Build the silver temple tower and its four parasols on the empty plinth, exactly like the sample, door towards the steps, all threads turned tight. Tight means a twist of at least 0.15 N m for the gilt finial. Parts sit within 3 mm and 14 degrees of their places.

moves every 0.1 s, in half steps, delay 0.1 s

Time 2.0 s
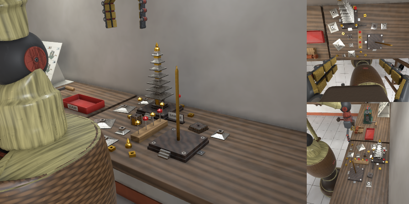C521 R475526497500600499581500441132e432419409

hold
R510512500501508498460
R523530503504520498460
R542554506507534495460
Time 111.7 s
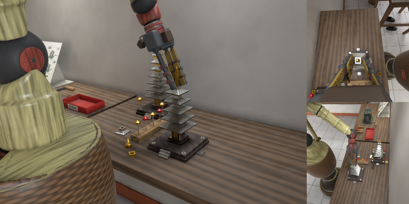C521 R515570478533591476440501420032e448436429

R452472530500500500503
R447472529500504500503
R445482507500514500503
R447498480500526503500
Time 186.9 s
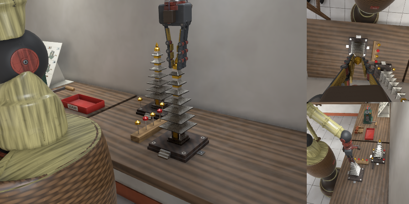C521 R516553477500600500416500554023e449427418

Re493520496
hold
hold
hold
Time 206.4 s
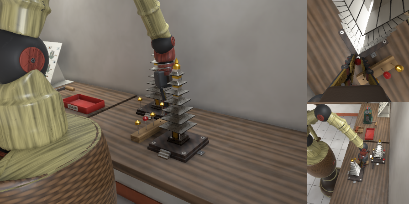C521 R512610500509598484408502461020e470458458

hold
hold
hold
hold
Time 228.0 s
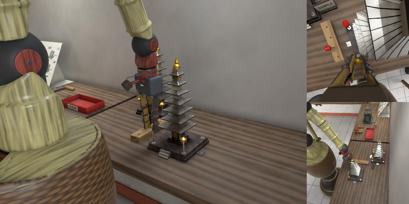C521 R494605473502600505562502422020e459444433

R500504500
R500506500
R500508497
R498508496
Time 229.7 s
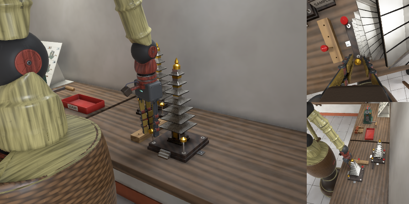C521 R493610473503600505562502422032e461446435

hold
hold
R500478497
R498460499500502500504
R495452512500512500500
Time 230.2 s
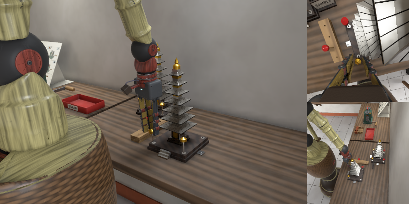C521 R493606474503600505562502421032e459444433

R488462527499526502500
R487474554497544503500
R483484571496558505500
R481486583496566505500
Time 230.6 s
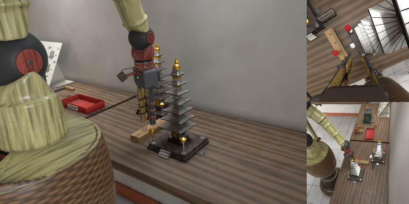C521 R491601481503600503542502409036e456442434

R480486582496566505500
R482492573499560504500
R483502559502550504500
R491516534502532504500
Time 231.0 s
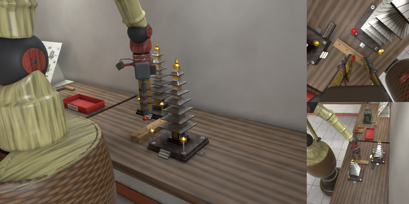C521 R487600499501600499494499400036e455445446

R497522513502514501500
R500518500502504501500
hold
hold
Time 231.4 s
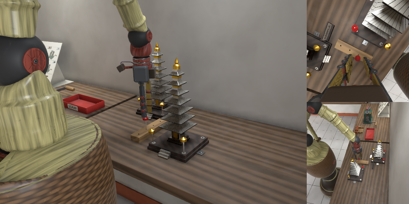C521 R486603502500600499488499401036e456448449

R500496497
R500500497
R501512498
R501526498
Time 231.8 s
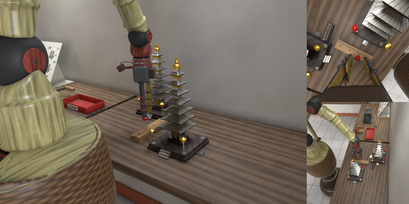C521 R486604502500600500488500401036e457449450

R503532497
R501530496501500498464
R501516496
R500504497
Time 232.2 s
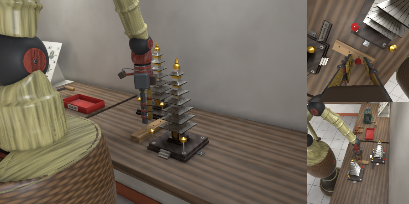C521 R486611501500600500488500401036e459452453

R501498498
R500498497
hold
hold
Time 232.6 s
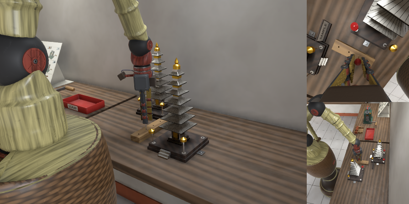C521 R486611502500600500488500401021e459452453

hold
hold
R500480497
R501462498
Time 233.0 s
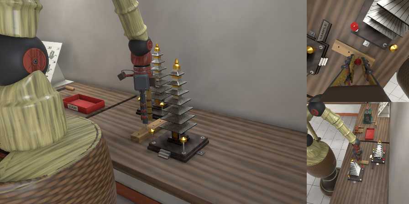C521 R486611501500600500488500401020e459452453

R507444501
R516440505502502501500
R543448520502506501500
R572462535502510501500
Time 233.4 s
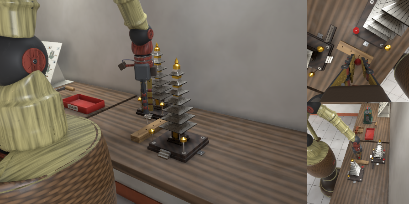C521 R488600503500600501487501401020e457447448

R593474538500512500500
R604480531501514498500
R607482515504514498500
R606484497504514498500
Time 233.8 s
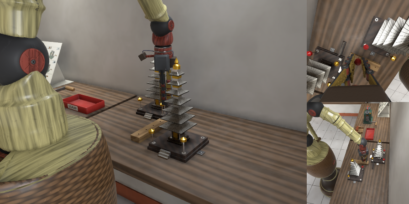C521 R508596511500600501478501402020e464449450

R607490479504514498500
R603496466503514497500
R594500448503514497500
R580504428504516495500
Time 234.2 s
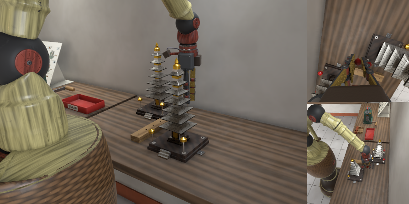C521 R530595506500600504468504405020e475453448

R549508408504516495500
R521512398503516497500
R501518408501512498500
R490528427501510498500
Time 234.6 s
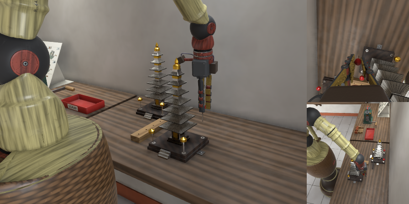C521 R539598486502600507457507410020e480451437

R490534458
R493532484
R497518497
hold
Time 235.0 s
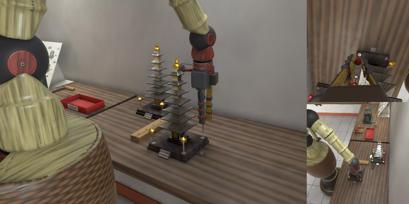C521 R538604480503600507455507411020e482453437

R498496499
hold
hold
hold
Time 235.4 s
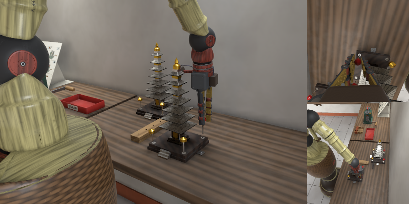C521 R538604480503600507455508411020e482453437

R497496500
R496496502
hold
hold
hold
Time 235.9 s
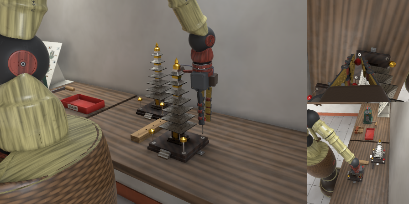C521 R538604480503600507455507411020e482453437

R497498497
R495500496498500499500
R495500496
R497500497500500497500
R497502497
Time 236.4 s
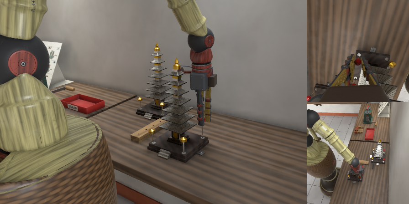C521 R538605480504600506455507411020e482453437

R496506499
R497508500
R498508499
R498506499
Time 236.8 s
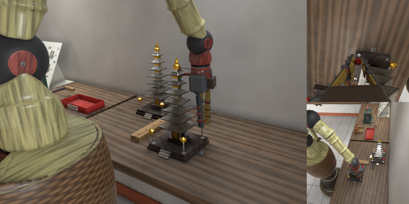C521 R537607480504600506455507411020e482454437

R497506497
R496506499
R496510499
R498498499
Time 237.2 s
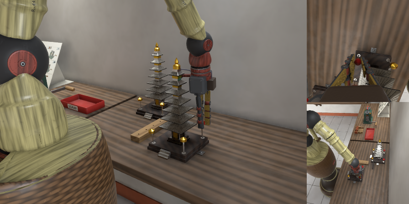C521 R537608480505600506455508411020e483455438

hold
hold
hold
hold
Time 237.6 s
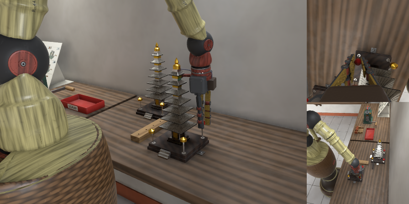C521 R538608480504600506455507411020e483455438

hold
R496504499
R496510499499500502512
R494512498
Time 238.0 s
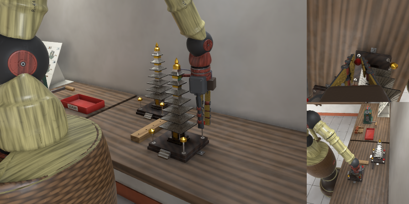C521 R537608480504600506455508411020e483455438

R497512497500500500500
hold
hold
hold
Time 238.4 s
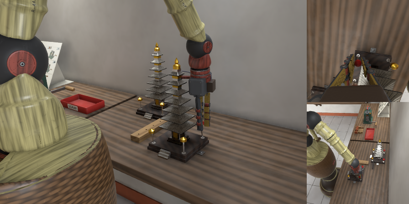C521 R537610480504600506455507411027e483456438

hold
hold
hold
hold
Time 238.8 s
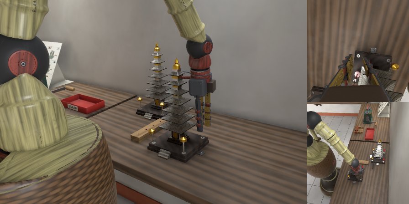C521 R537609480504600506455507411032e483456438

hold
hold
hold
hold
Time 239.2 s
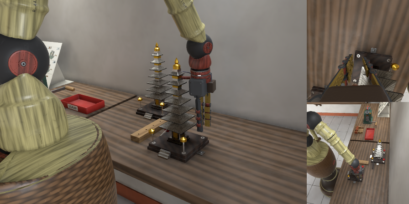C521 R537610480504600506455507411032e483456438

hold
hold
hold
hold
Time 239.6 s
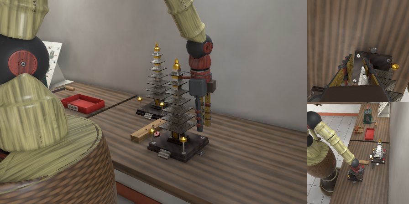C521 R537610480504600506455507411032e483456438

hold
hold
hold
R497478497
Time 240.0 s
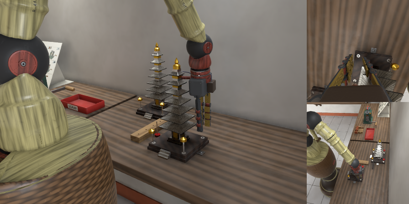C521 R537610480504600506455507411032e483456438

R500458497500500500540
R516442500498500499540
R534442502497500500540
R559444507496500502540
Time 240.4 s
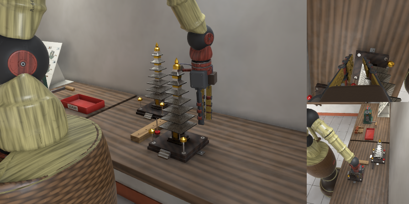C521 R540600480505600505455507411032e481451436

R573448508495500503540
R582448510495500503540
R580448509495500503540
R576450508496500502540
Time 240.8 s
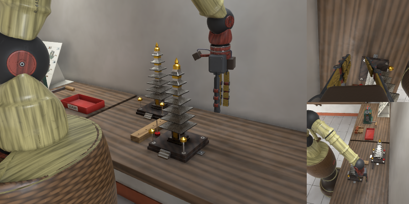C521 R555591482502600502455503411054e485452436

R569454507496500502540
R551464508497500500540
R532474505498500499540
R513486500498500499540
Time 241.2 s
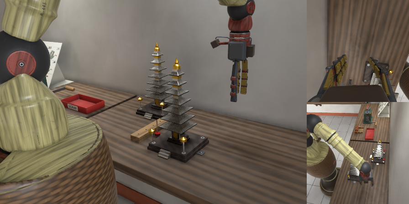C521 R568583484500600500455500411083e492456438

R503490500498500499540
R498496499500500500540
R497498500501500498532
hold
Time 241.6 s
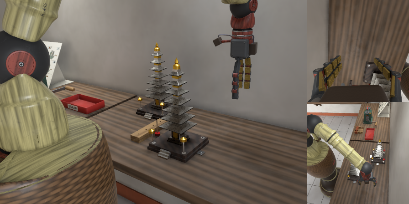C521 R569582484500600499455500411113e493456438

hold
hold
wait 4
R496494499
hold
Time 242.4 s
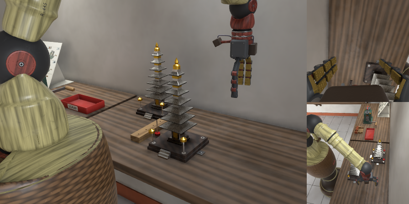C521 R569582484501600500455500411132e493456438

hold
hold
R483494504502486504460
R467490509502470510460
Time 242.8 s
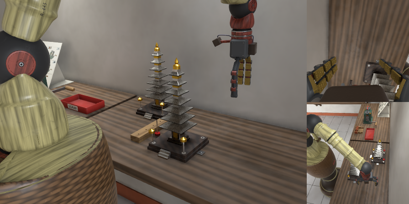C521 R569582484501600500456500410132e492455437

R447486514504452514460
R435482516503438518500
R428482519502434520500
R427484520499432523460
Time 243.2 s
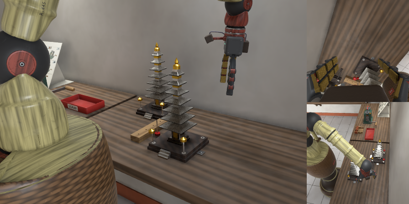C521 R558579487490600500492499400123e490454438

R426484517497432523460
R426484517495432522460
R428482516492434519460
R428482516489434520460
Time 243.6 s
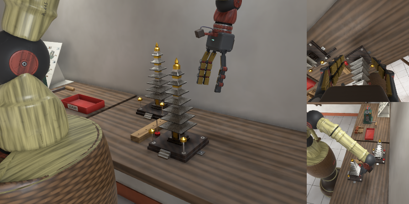C521 R544577491478597490540500409087e488453442

R429482517486432517460
R429484517485432516460
R429484517483432514460
R430484515481432513500
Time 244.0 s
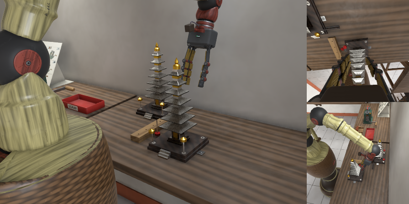C521 R529573494477592469579499439051e482454450

R432488517481432510500
R433496515481432508500
R433508515479432504500
R433520515477434502500
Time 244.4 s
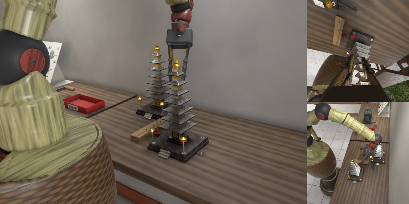C521 R516572498492586449599500484025e473454460

R433536515479434501500
R436552515480432496500
R438568516481432495500
R438580516482434493500
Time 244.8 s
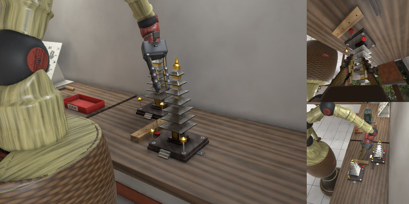C521 R500584503525575439592500538024e456459472

R439586517485434490500
R443586516486436489500
R458582507490448490500
R478574498495462493500
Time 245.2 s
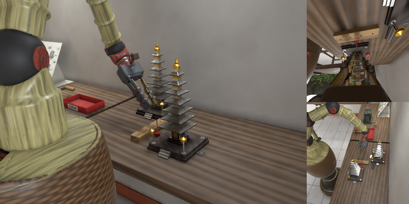C521 R490600506553566447570501572024e444467480

R502556488498480496500
R513536485
R510516490
R504502495502500501500
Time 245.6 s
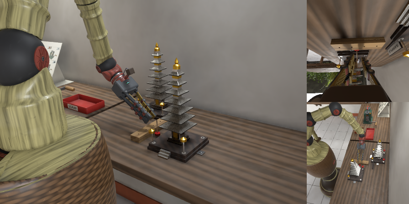C521 R490611504562563453560500580024e440475484

hold
hold
hold
hold
R504498495
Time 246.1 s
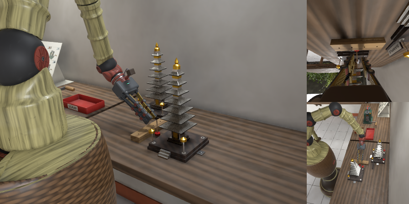C521 R490611504561564454560500580024e440475484

R504498495
R504498495
hold
hold
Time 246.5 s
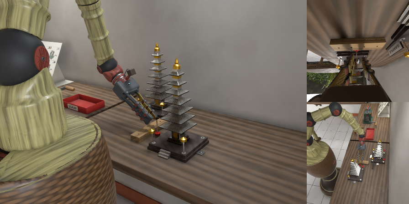C521 R490611504561564454560500580024e441475484

hold
R507506488
R516514477502498501500
R520520472
R521516478
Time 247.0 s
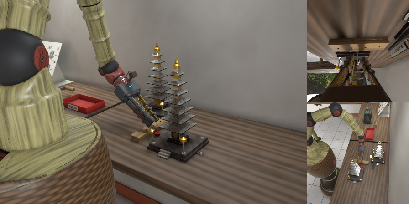C521 R492613501561564454559500580024e442476484

R518516481
R517514486500500500476
R510508490
R504502495
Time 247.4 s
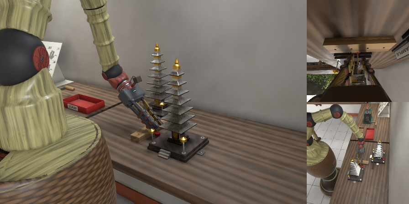C521 R496617498561564454560501580024e445478484

hold
hold
hold
hold
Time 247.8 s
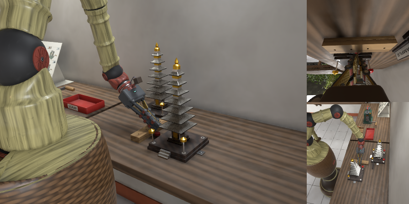C521 R496618498561564454559500580004e445478484

hold
hold
R498478499
R497458500
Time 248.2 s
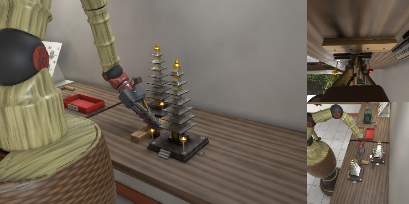C521 R496617498561564454559500580003e445477484

R501440506503500503500
R508438509506500508500
R536448522515502520500
R564468532522502531500
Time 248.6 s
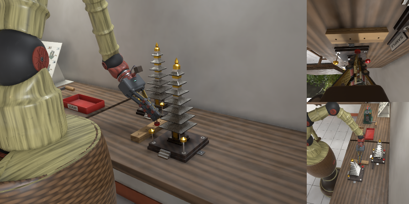C521 R498605501557571458559500581003e447466477

R587482535528500541500
R594490533533500545500
R599492524537500546500
R598500510537500546500
